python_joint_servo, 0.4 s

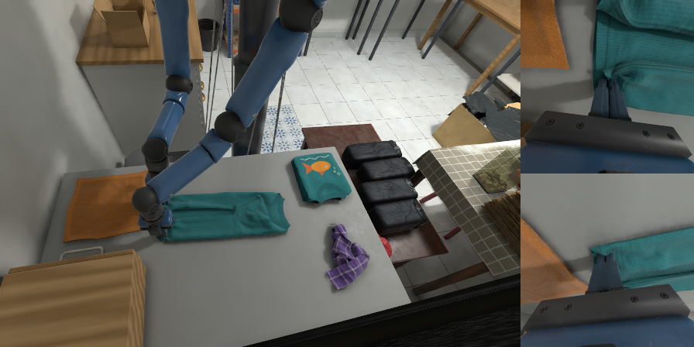R joints -23 5 87 3 -75 -11, 492 -28 20, 25 16 -95, -56 83 -1, 2. L joints -18 35 44 0 -79 52, 596 44 18, 1 0 -100, -55 84 0, 6. Torso joints 730. Base. Camera 800 437 900, -56 -20 -81, -46 88 10
right.servo_j([-0.404, 0.088, 1.526, 0.050, -1.317, -0.191])
right.gripper.move(0.002)
left.servo_j([-0.322, 0.607, 0.775, -0.005, -1.374, 0.904])
left.gripper.move(0.006)
torso.move(0.730)
base.move(0.000, 0.000, 0.000)

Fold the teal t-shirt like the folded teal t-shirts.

right.servo_j([-0.408, 0.091, 1.521, 0.052, -1.323, -0.186])
right.gripper.move(0.014)
left.servo_j([-0.316, 0.607, 0.771, -0.001, -1.379, 0.898])
left.gripper.move(0.014)
